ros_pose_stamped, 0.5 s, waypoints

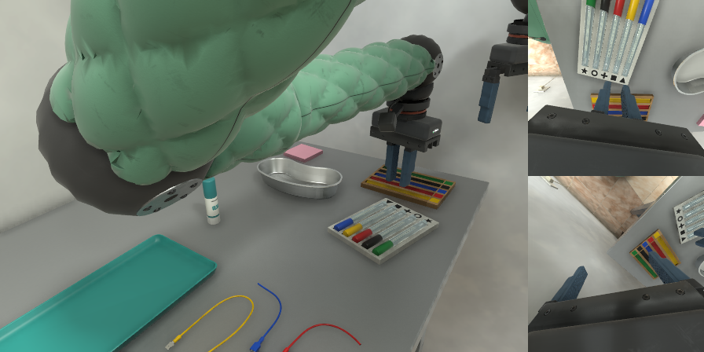R 613 -184 179, 0 0 -100, 0 100 0, 110. L 638 32 77, 0 0 -100, 95 31 0, 20. Camera 132 457 405, 85 -27 -45, -33 -94 -6
right_pose: {position: {x: 0.6131, y: -0.1838, z: 0.1791}, orientation: {x: 0.000, y: 1.000, z: 0.001, w: 0.000}}
right_gripper: {position: 0.1100}
left_pose: {position: {x: 0.6379, y: 0.0319, z: 0.0773}, orientation: {x: -0.587, y: -0.810, z: -0.002, w: 0.000}}
left_gripper: {position: 0.0195}

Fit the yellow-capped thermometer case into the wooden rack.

right_pose: {position: {x: 0.6132, y: -0.1837, z: 0.1791}, orientation: {x: 0.000, y: 1.000, z: 0.000, w: 0.000}}
left_pose: {position: {x: 0.6365, y: 0.0270, z: 0.0309}, orientation: {x: -0.601, y: -0.799, z: -0.001, w: -0.001}}
